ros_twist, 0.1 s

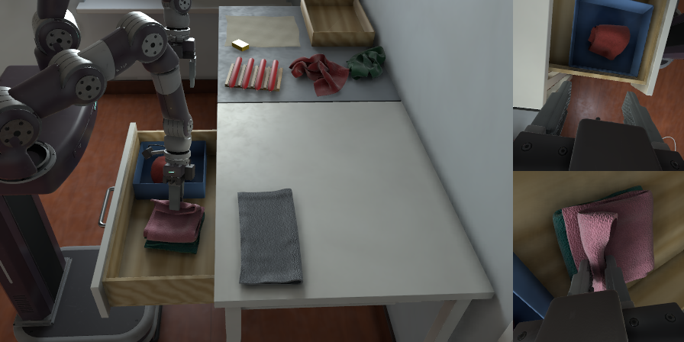R 342 -44 64, -8 -40 -91, -18 -90 41, 20. L 347 245 273, -5 -28 -96, -100 3 4, 69. Base. Camera 493 -956 1015, 5 74 -67, 100 -5 2

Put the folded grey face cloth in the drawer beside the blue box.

right_twist: {linear: {x: 0.005, y: 0.024, z: 0.012}, angular: {x: 0.03, y: 0.02, z: 0.00}}
right_gripper: {position: 0.027}
left_twist: {linear: {x: 0.000, y: 0.000, z: 0.000}, angular: {x: 0.00, y: 0.00, z: 0.00}}
left_gripper: {position: 0.069}
cmd_vel: {linear: {x: 0.000, y: 0.000}, angular: {z: 0.00}}
